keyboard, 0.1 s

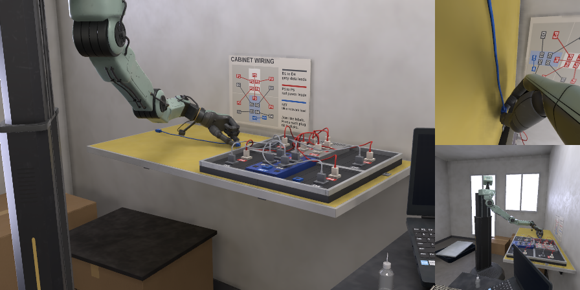R 59 512 2072, 62 57 -54, 66 0 75, 0, tips 19 43 148, 22 71 151, 8 52 85, -13 49 74. Base. Camera 531, -1 24 97, 100 2 0

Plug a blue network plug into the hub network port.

> d2 r11 s4 thumb 0 -5 3 index -1 5 2 middle 0 0 -1 ring 0 1 -1
